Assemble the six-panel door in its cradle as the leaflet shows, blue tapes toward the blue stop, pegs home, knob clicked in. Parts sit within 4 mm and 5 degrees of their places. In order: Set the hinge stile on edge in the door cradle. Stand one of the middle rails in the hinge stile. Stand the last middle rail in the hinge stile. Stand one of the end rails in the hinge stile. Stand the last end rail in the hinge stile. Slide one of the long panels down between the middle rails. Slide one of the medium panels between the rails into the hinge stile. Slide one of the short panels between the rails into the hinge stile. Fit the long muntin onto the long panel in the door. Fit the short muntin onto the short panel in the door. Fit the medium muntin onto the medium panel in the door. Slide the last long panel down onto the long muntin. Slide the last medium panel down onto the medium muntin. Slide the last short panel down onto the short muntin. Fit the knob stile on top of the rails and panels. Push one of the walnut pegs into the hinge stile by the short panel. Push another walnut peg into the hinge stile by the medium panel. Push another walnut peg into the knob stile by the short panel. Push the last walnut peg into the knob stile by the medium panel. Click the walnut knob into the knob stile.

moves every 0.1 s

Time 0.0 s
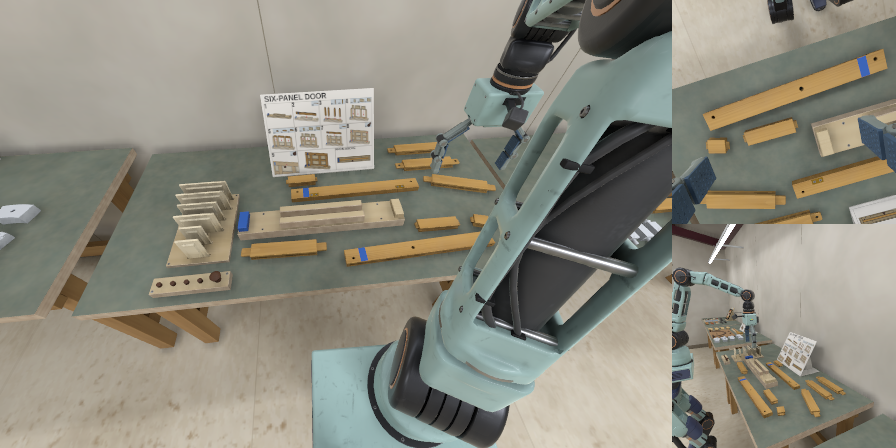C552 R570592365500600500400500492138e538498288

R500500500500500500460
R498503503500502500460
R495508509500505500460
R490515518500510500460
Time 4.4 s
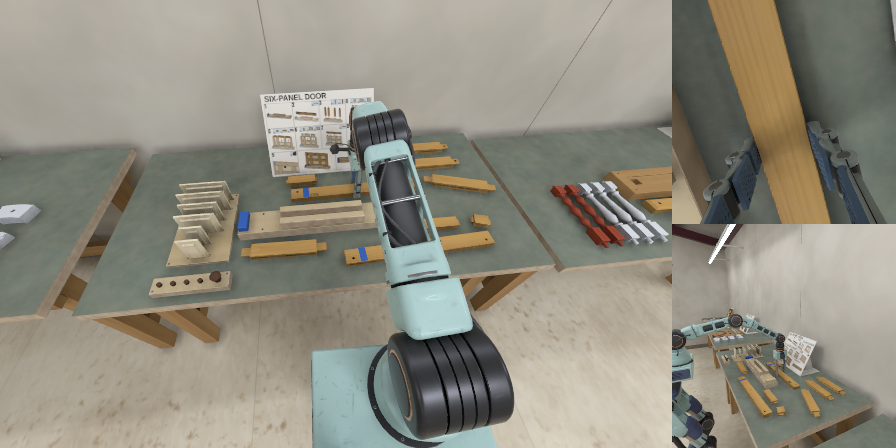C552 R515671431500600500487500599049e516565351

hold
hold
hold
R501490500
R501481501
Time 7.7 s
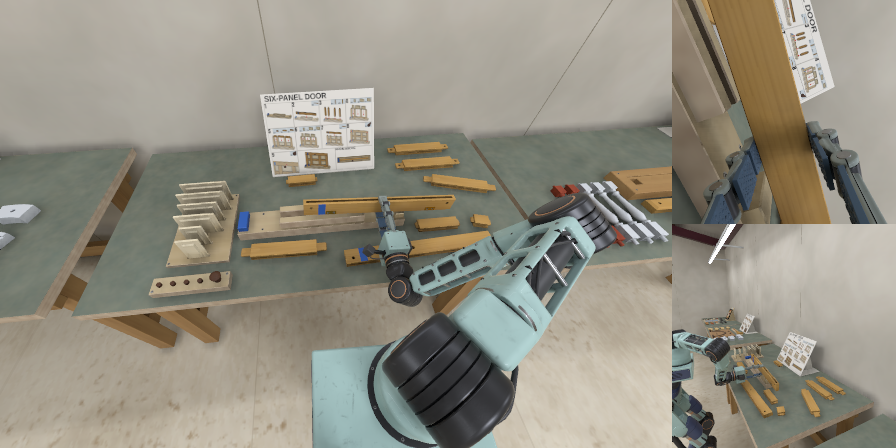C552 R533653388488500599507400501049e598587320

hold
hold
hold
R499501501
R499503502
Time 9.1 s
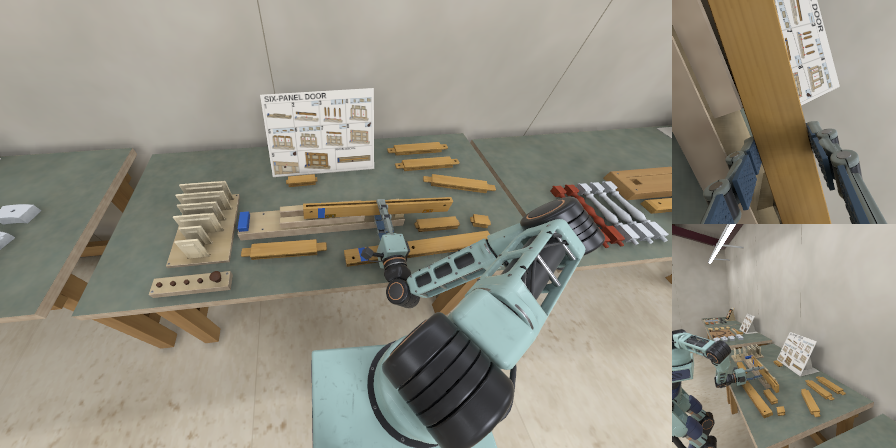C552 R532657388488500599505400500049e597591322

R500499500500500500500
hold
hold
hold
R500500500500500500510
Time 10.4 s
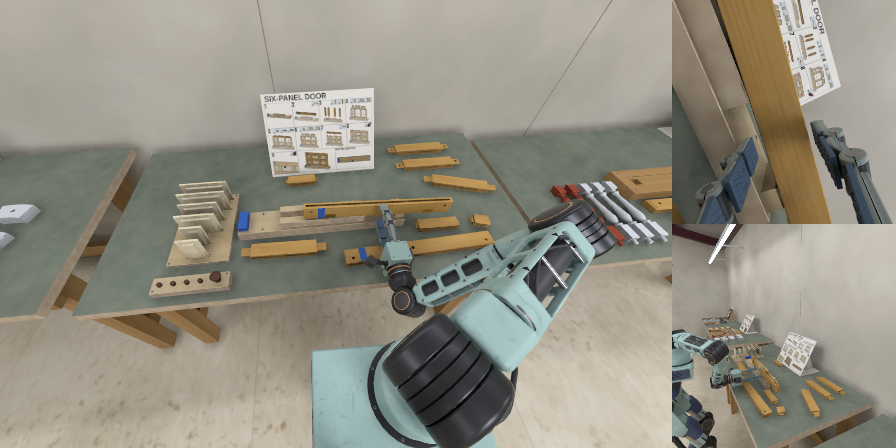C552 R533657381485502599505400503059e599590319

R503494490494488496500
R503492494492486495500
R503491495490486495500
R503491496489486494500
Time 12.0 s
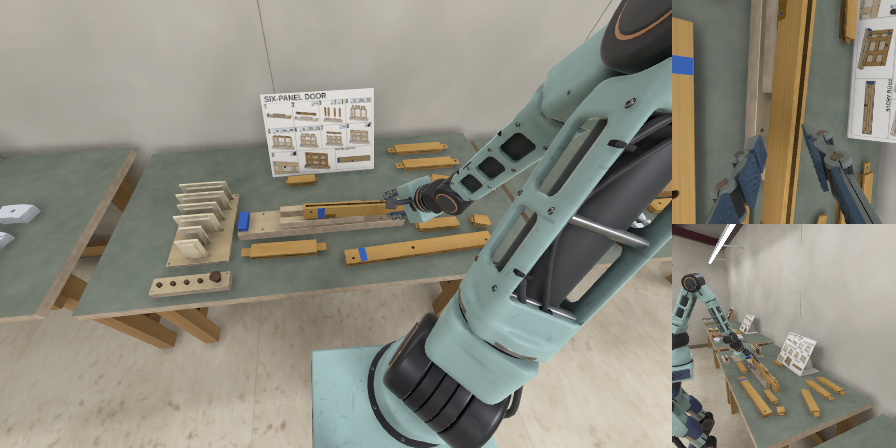C552 R536638379477580556460440570041e555506299

R499489506490510488500
R499490506491512488500
R499490506491513489500
R497490507492513491500
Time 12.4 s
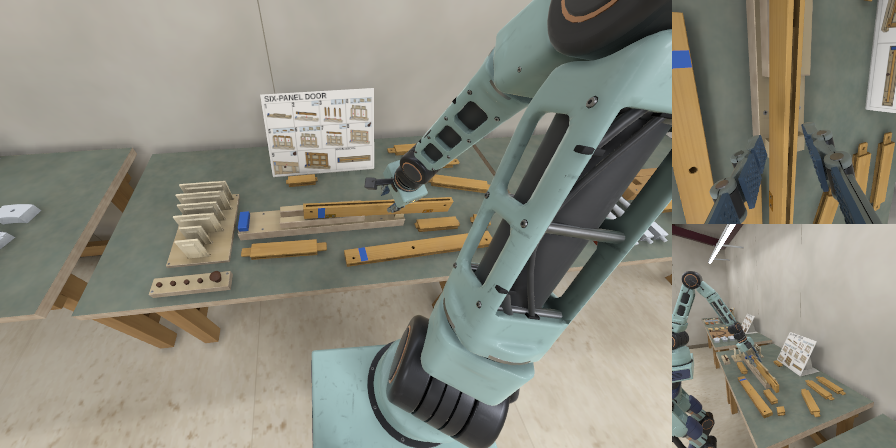C552 R536634381501589546466457584041e541502297

R499491508492515493500
R498492509491515495500e496504511
R498494509489515498500
R498498509488514502500
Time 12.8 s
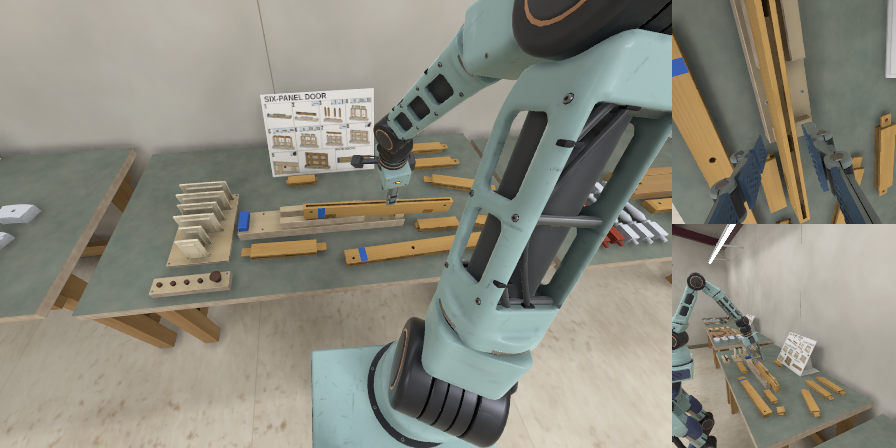C552 R534631385514594530484472595041e538503301

R496501510487510506500
R496504510487506509500
R498508509487501511500
R498511508487497511500
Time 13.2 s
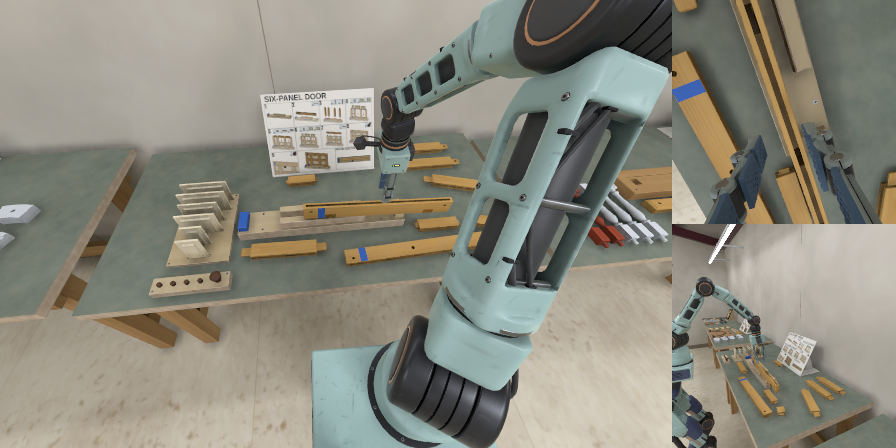C552 R533633389502600510493491599042e547511312

R499514508489496509500
R499517507492496507500
R499517505
R500514504499499501500
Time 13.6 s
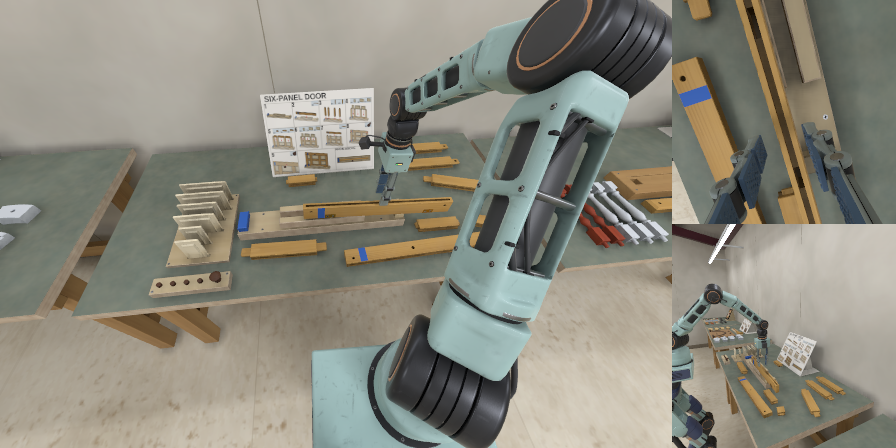C552 R532640391494600499489500599041e554520321

R500507502
hold
hold
hold
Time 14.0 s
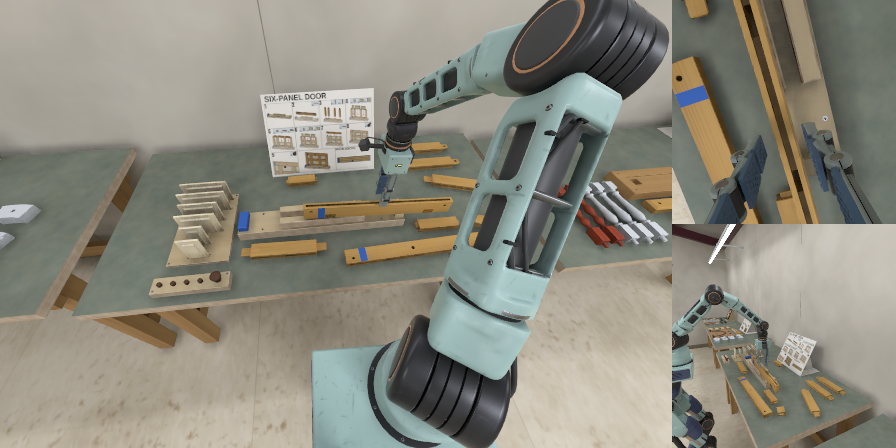C552 R532641392494600499489500599041e554522323

R500505500
R500512499501500499500
R500517499
R500517500e504508507
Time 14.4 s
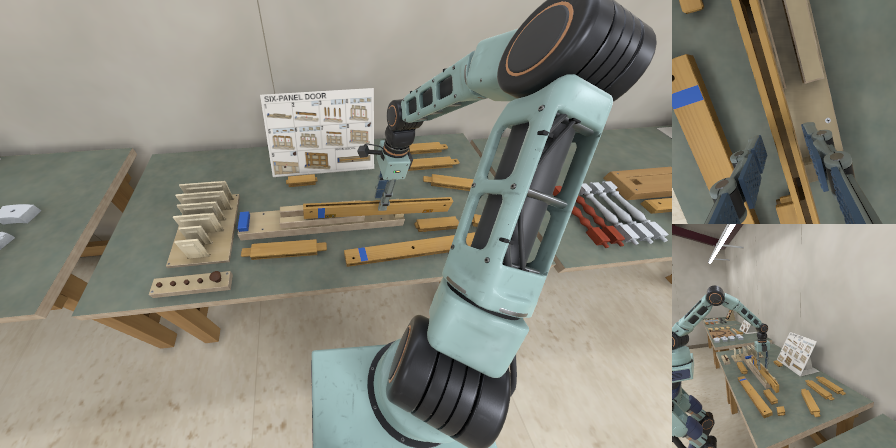C552 R532646392495600500489499599041e554523324

R500513501
R500507500
hold
R500501500
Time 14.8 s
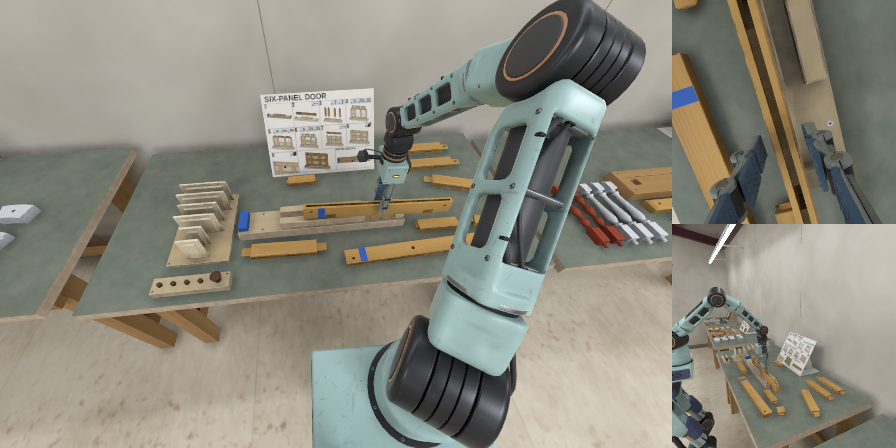C552 R532649392495600500489499599041e555525326

hold
R500500500500500500468
hold
hold
hold
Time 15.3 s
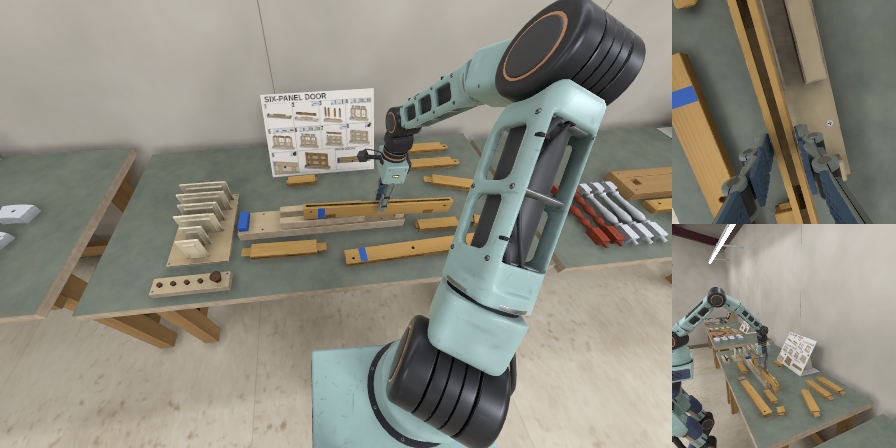C552 R532649392495600500489499599022e555525326

hold
hold
hold
hold
R500494500
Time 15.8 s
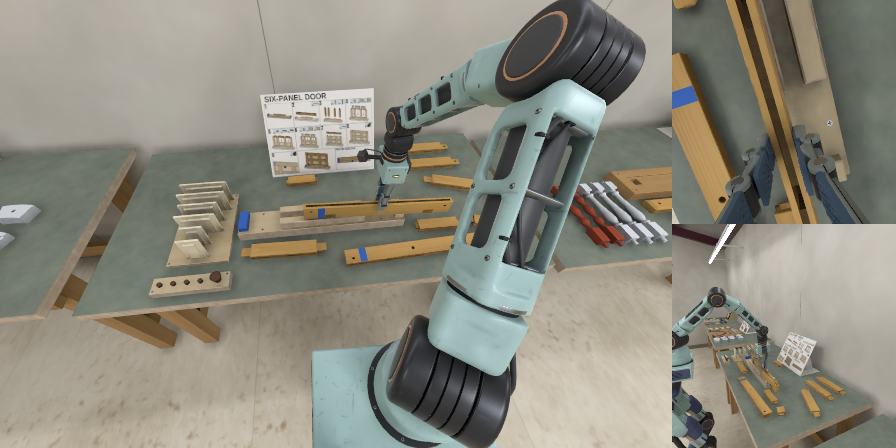C552 R532649391495600500489499599021e555525326

R499487500
R495483501
R487484501
R470491501500500499500
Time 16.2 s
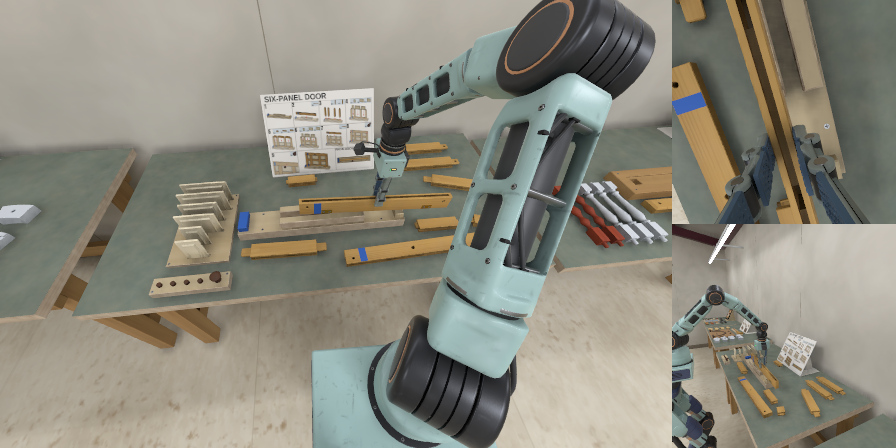C552 R528643392495600500489499599022e553522324

R455497501500500498500
R447500501500500498500e472502510
R445499501500499498500e472505511
R445499501e471505511
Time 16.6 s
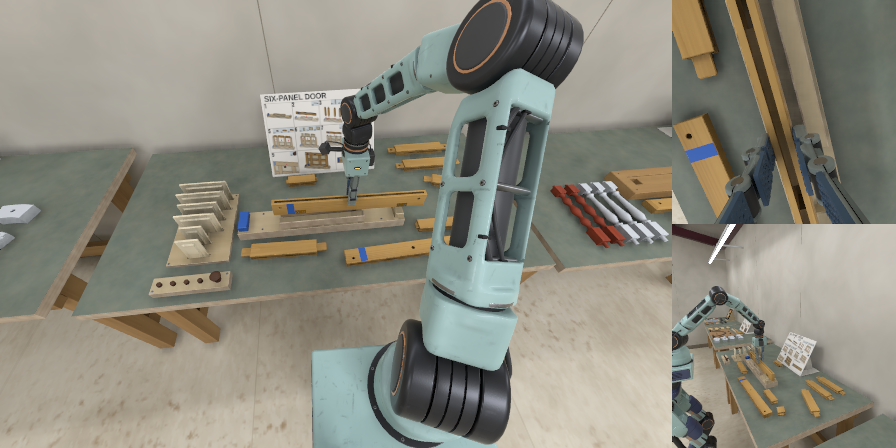C552 R505643392499600500489500599022e541523328

R445500501501499500500e470506510
R453501501501500499500e473507508
R463501501e478507507
R477505500e486507507
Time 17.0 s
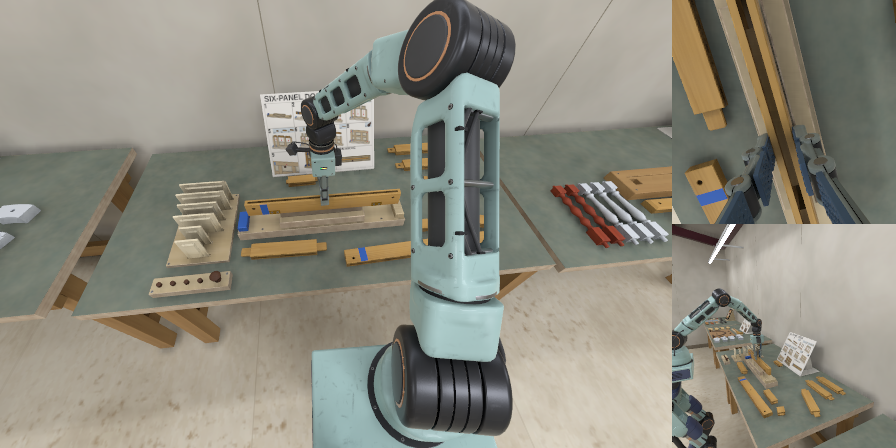C552 R486644393500600500489500599022e529526332

R490509500e494506505
R498506500e499504503
Re500501501
hold
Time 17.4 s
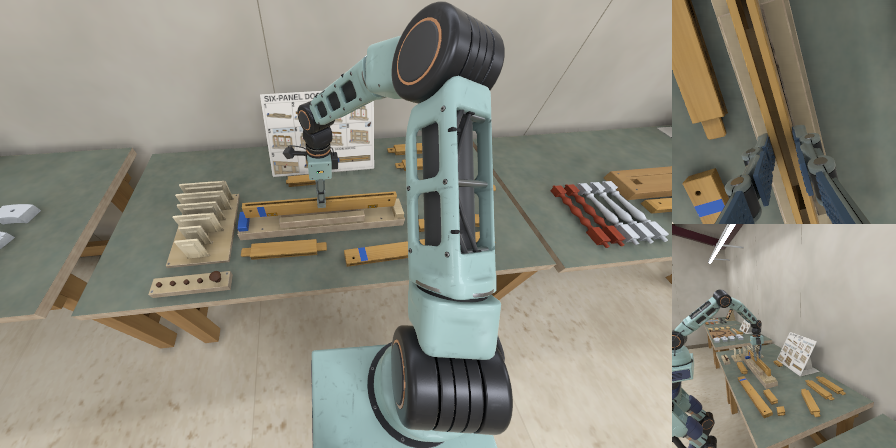C552 R485646393500600501489499599021e527527333

hold
R500499500500500499500
R499500500
R498502500
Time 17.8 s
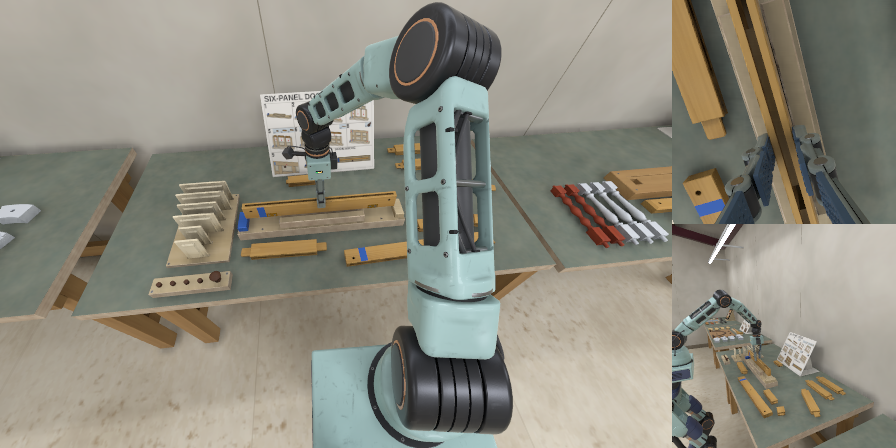C552 R485647393501600501489499599021e527527333

R499503500
R500503500
R500503500
R500503500
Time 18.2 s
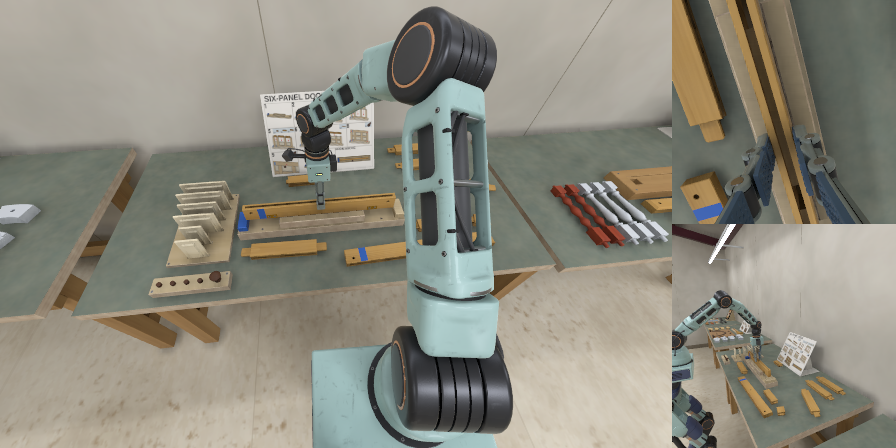C552 R484649393500600501489499599021e526528334

R501502500500500501500
R501502500
R501502500500500502500
R501503500500500502500
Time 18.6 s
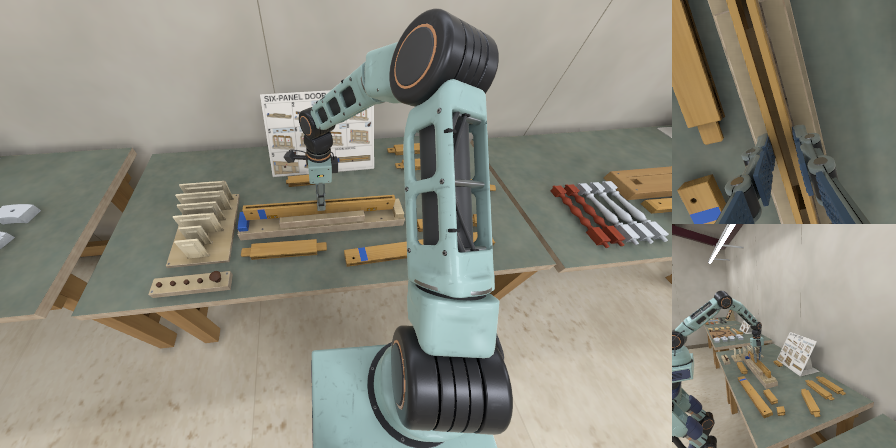C552 R485650393498600501489499599021e527529334

R502502500
R502501500
R502500500
R502501500
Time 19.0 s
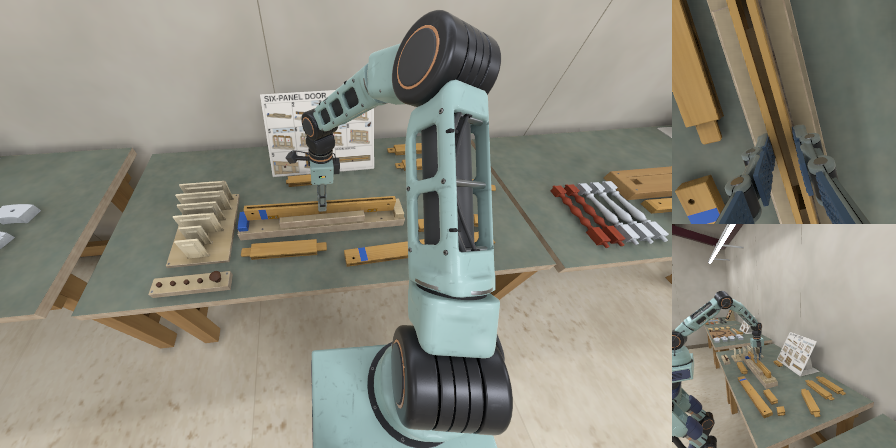C552 R485651393498600501489499599022e528529335

R502502500
R501503500
R501504500500500499500
R501504500
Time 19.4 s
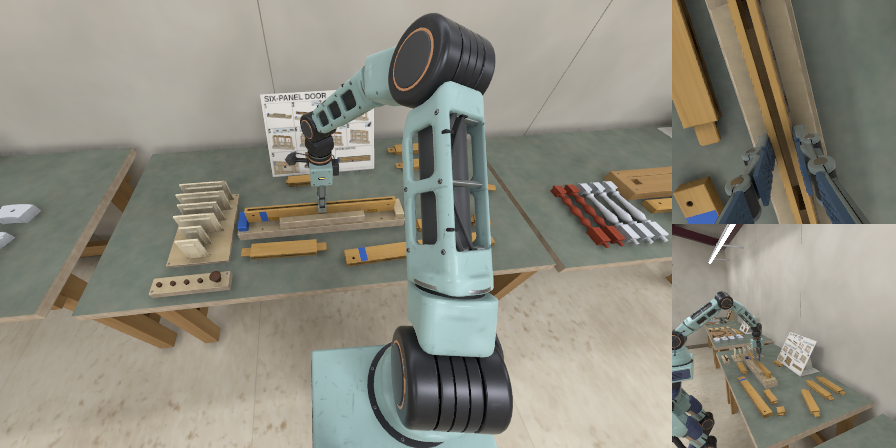C552 R485652393499600501488499599022e527530335

R501504500
R501503500500500500500
R501502500
R501502500500500499500
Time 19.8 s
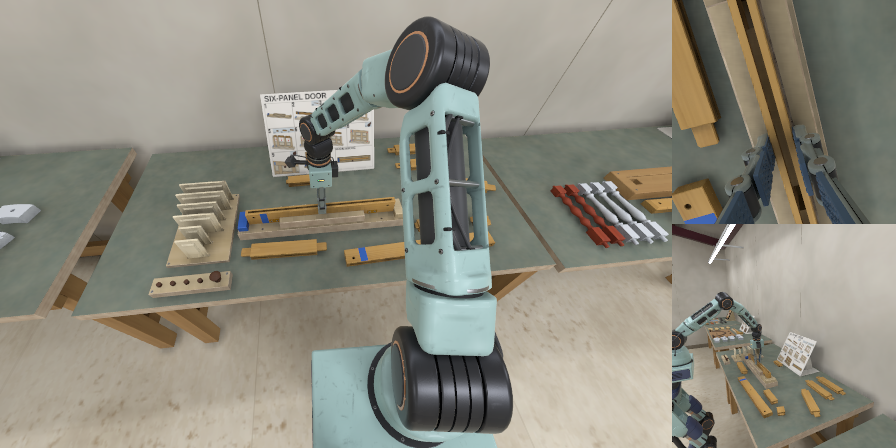C552 R485654393500600501488499599022e526531336

R500503500
R500503500
hold
hold
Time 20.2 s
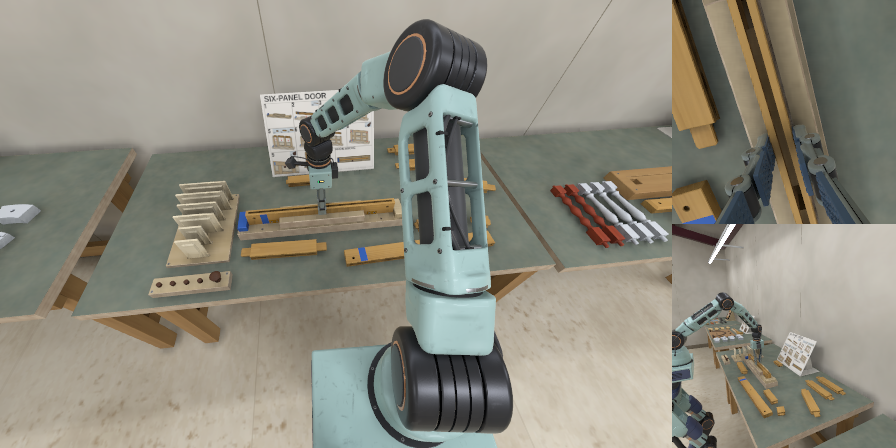C552 R485655393500600500488500599022e526532336

R500501500500500499518
hold
hold
hold
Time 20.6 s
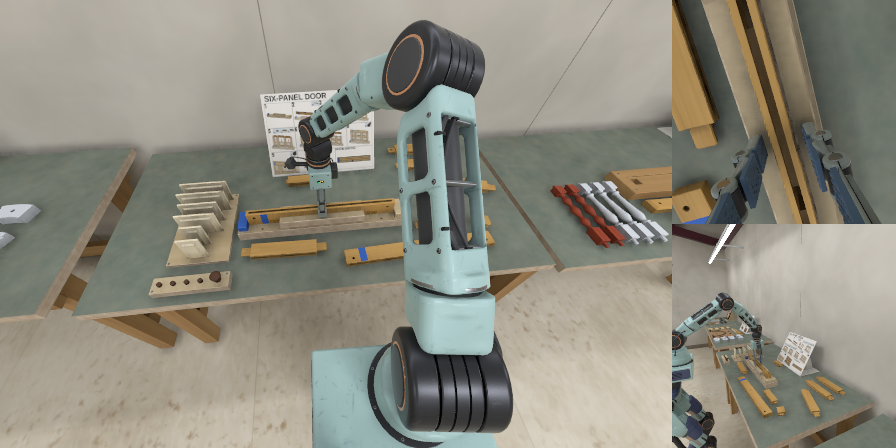C552 R485655393500600500488500599040e525532337

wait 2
R500496500
R500488500
R499481499e504491494
R497477498500501499500e502489492
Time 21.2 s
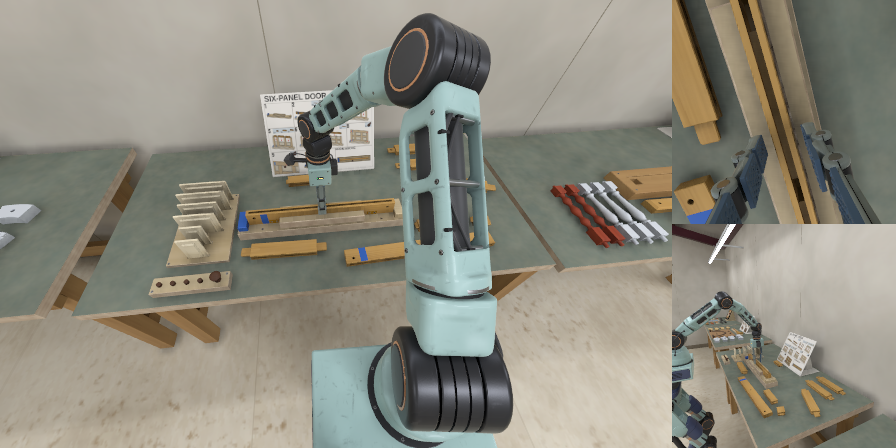C552 R485651393501600501488499599040e526530335

R491480491501501497526
R481486480501502494500
R474493467501503490500
R473499460502503487500
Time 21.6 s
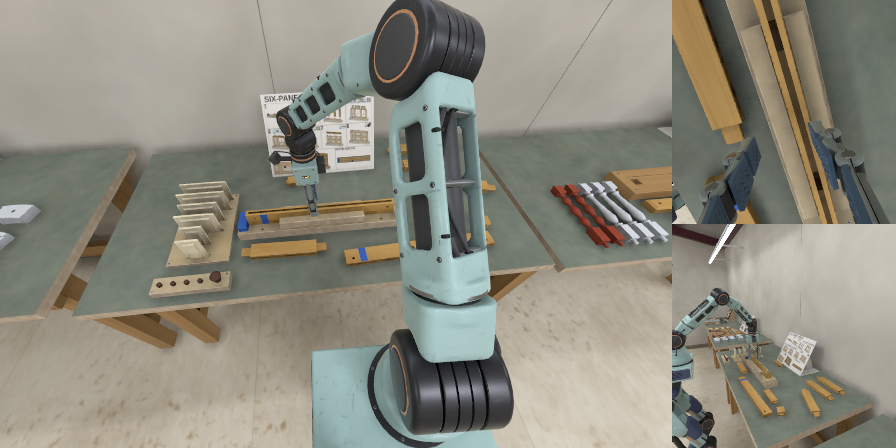C552 R478644384509600502491499600061e518524329

R475507457502502485500e458498488
R475514458501501484500
R477523465500500485500
R479530475500499486500
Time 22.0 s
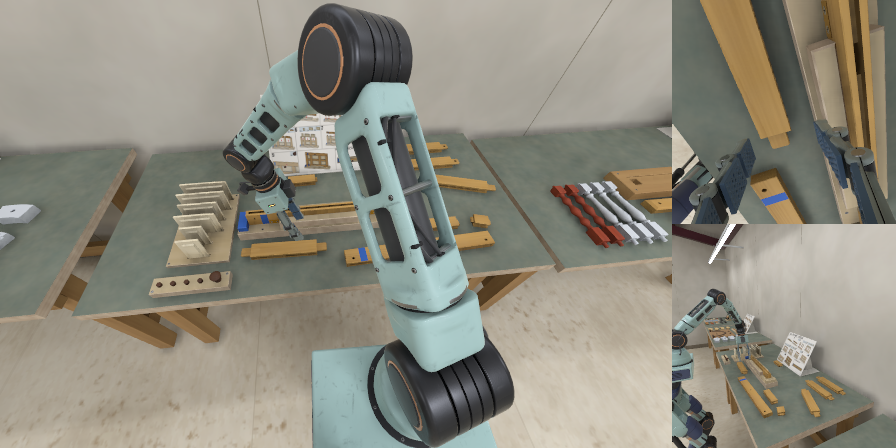C552 R467650367531595504493498600066e499526326

R483530486500499489500
R489522495500499493500
R496513500
R498505500500500499500
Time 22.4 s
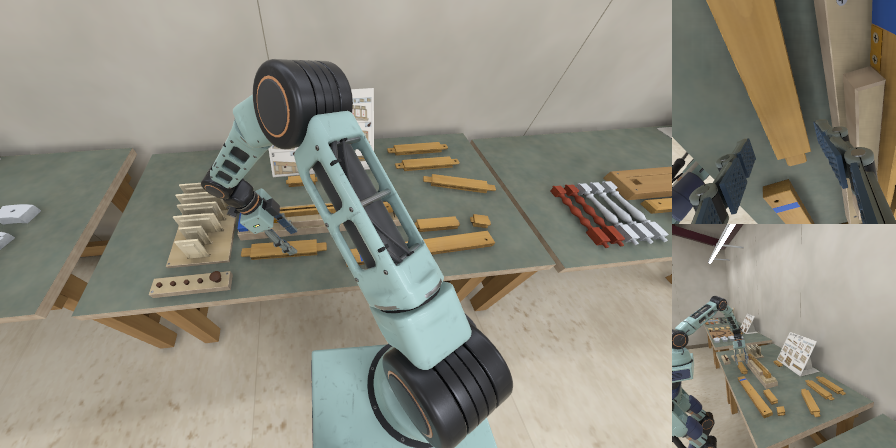C552 R462660364542590504492499600066e486537327

hold
R500500500
hold
R500504500
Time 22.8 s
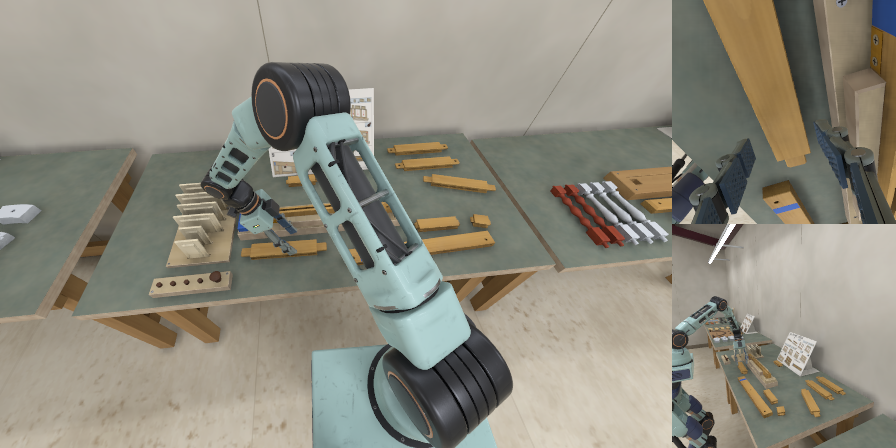C552 R462660364543590504492499600066e486537327

R500510500
R500517500
R500521500e497514507
R499519500
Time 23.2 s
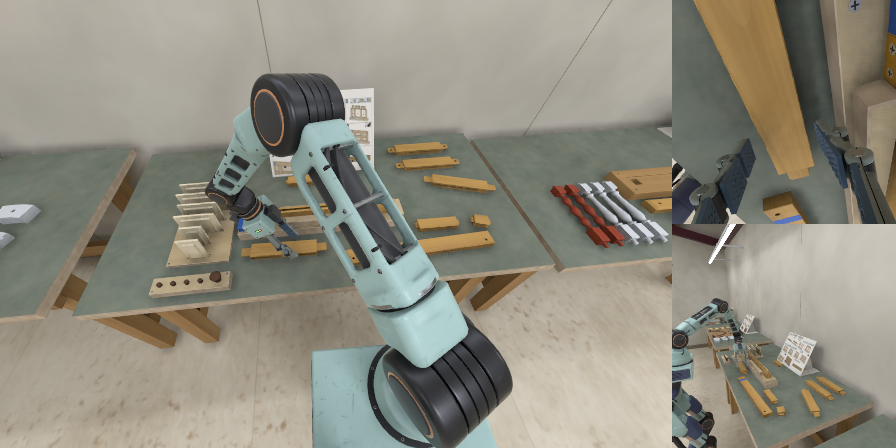C552 R462665364543590504492499600066e484541329

R500512501
R500506500
R500502500
hold
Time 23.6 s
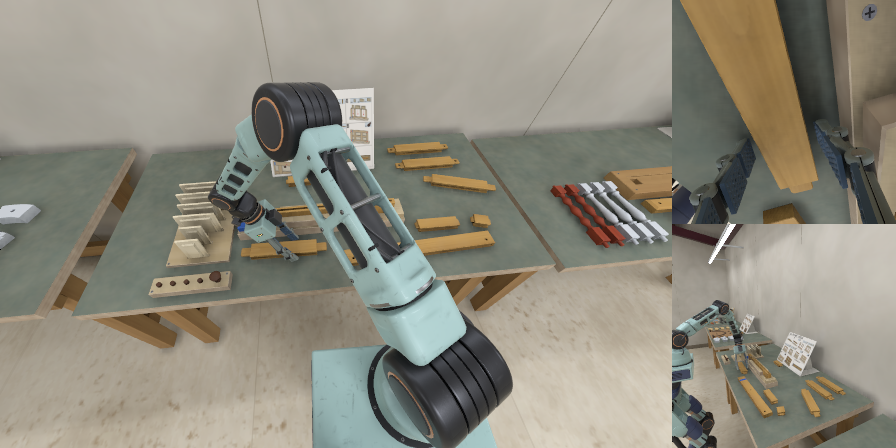C552 R462670364543590504492499600066e484544330

R500500500500500500470
hold
hold
hold
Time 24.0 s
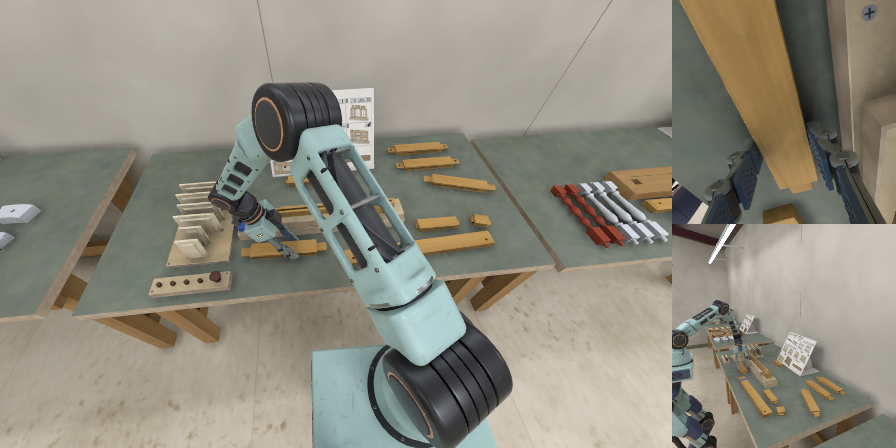C552 R462670364543590504492499600047e484544330

hold
hold
hold
hold
R500490500
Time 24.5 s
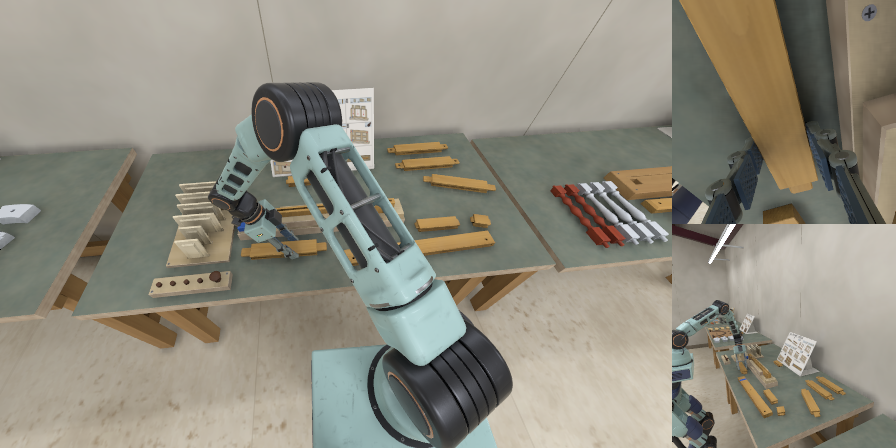C552 R462670364543590504492499600047e484544330

R500479500500500501500
R503468501500502504500
R507462502500505507500
R511459502499507511500
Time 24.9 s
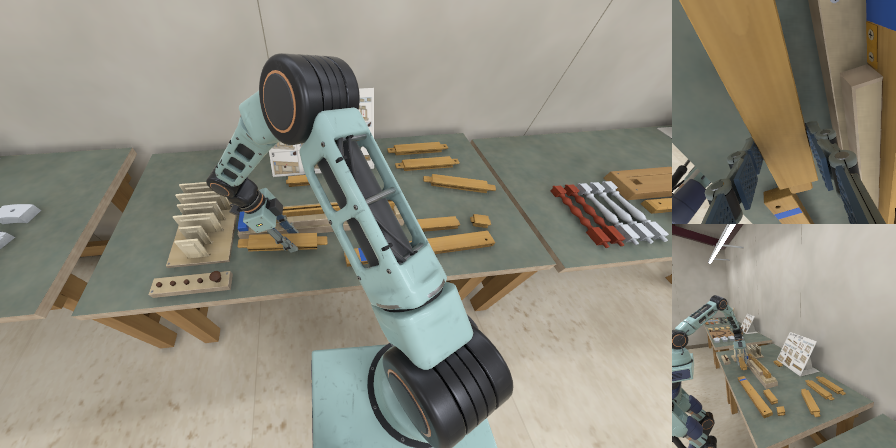C552 R463660364539592504494498600047e490533327

R513459502500509515500e546461489
R513462503501510516500
R511466504501510516500
R509470505501511516500
